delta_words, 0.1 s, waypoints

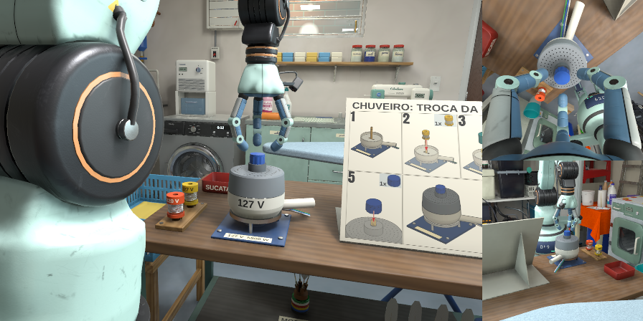R 37 103 646, 0 100 0, 3 0 -100, 52, tips 0 -34 146, 30 17 147, -29 17 147. Base. Camera 1079, 0 21 98, 100 -2 0

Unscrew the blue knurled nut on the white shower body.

R down 16 ccw 1 close 7t500504500i496498500m505497499 B499500500
